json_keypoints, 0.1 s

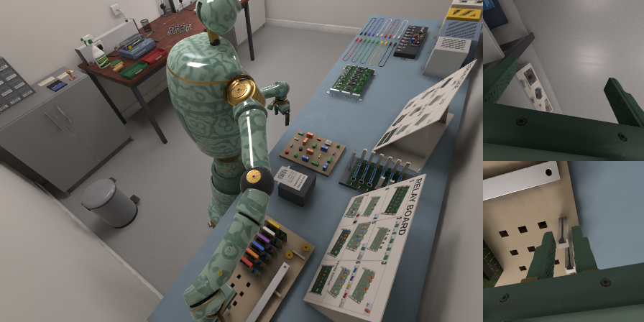R -278 -701 903, 0 -1 -100, -91 -42 0, 22. L 398 105 706, 0 0 -100, 0 100 0, 110. Base. Camera -166 -869 1697, 16 62 -77, 89 -42 -15
{"right": {"points": [-278.1, -700.4, 1023.4, -259.0, -692.3, 903.4, -297.0, -710.0, 903.4]}, "left": {"points": [398.0, 104.9, 825.9, 397.9, 169.9, 706.0, 398.0, 39.9, 705.9]}, "base": [0.0, 0.0, 0.000]}

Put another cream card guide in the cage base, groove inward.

{"right": {"points": [-278.0, -700.6, 1023.0, -258.8, -692.5, 903.0, -296.9, -710.3, 903.1]}, "left": {"points": [398.2, 105.1, 825.8, 398.1, 170.1, 705.8, 398.1, 40.1, 705.8]}, "base": [0.1, 0.0, 0.000]}
